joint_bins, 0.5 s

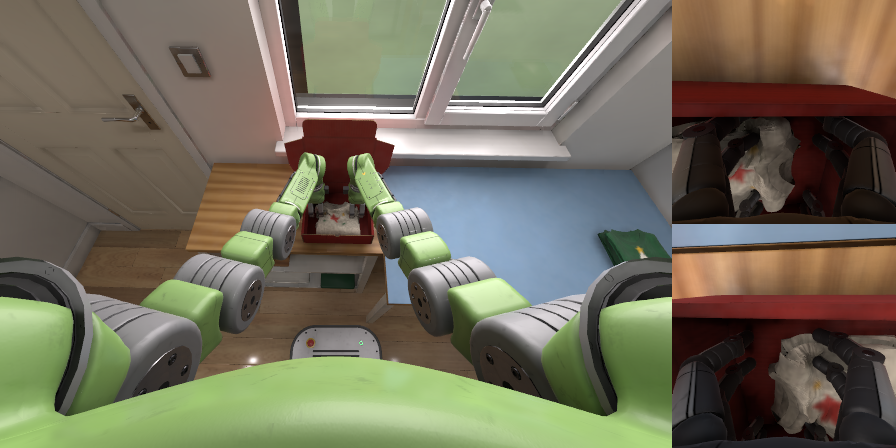R joints -13 35 13 26 155 82 -10, 622 -78 29, 9 0 -100, -100 1 -9, 65, tips 18 -41 146, 18 40 147, -18 43 146, -18 -43 147. L joints -13 37 9 30 155 83 -11, 624 75 30, 9 0 -100, 100 -1 9, 64, tips 18 41 147, 18 -40 147, -18 -38 146, -18 43 146. Torso joints 793. Base. Head 0 62. Camera 99 0 861, 47 0 -88, 0 -100 0

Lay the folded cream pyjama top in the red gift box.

128 119 136 135 126 131 127 133 128 128 128 128 128 128 128 126 129 128 129 128 128 124 131 132 126 131 128 133 128 128 128 128 128 128 128 127 128 128 127 128 128 128 128 128 128 128
